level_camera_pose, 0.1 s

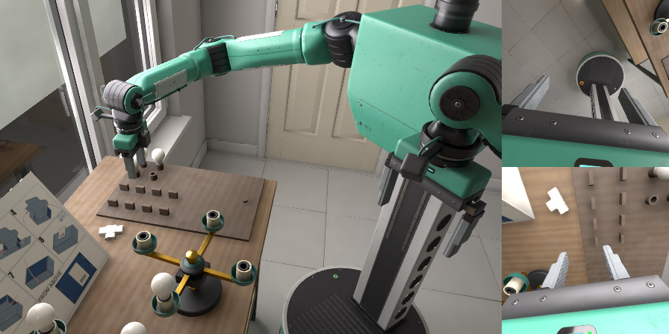R -283 640 832, 0 100 -1, 14 1 99, 54. L 259 397 408, 0 100 0, -54 0 84, 110. Base. Camera 840, 2 60 80, 100 -4 0
R429660458500600499514501599054 L565599352500600500446500584110 B500500500

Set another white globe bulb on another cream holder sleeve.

R424663471500600500493500600054
